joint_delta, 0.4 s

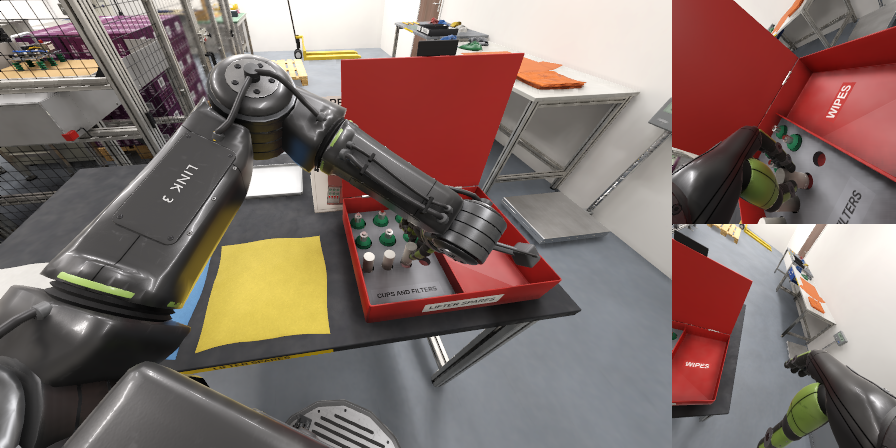R joints -12 132 42 78 119 -81 17, 454 -366 433, 0 0 -100, 100 0 0, 96, tips 15 -12 123, 21 106 124, 4 106 125, -13 107 122, -28 104 102. L joints 109 3 -110 104 66 -88 105, 458 -22 79, 6 21 -98, -99 -9 -8, 12, tips 14 -27 124, 23 -50 124, 8 -59 125, -10 -43 56, -22 -42 51. Torso joints 364. Base. Head 20 46. Camera 98 25 484, 65 24 -72, 34 -94 0

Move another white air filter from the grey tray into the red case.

R500500500500500500501500 L492481481481503505495488t499486496i500501499m498512494r500500500l500500500 B500500500 E499500
